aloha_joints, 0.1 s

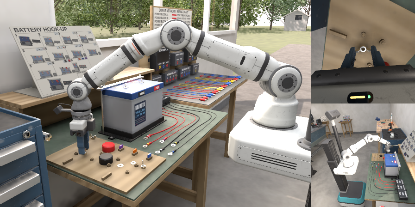R joints -34 63 63 0 54 7, 639 390 39, 0 1 -100, 44 -90 -1, 37. Torso joints 467. Base. Camera -48 1008 487, 50 -82 -30, -85 -52 1
[-0.592, 1.096, 1.094, 0.006, 0.949, 0.127, 0.33, 0.467, 0.000, 0.000, 0.000]

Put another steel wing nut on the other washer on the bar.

[-0.573, 1.020, 1.132, 0.007, 0.986, 0.109, 0.28, 0.467, 0.000, 0.000, 0.000]
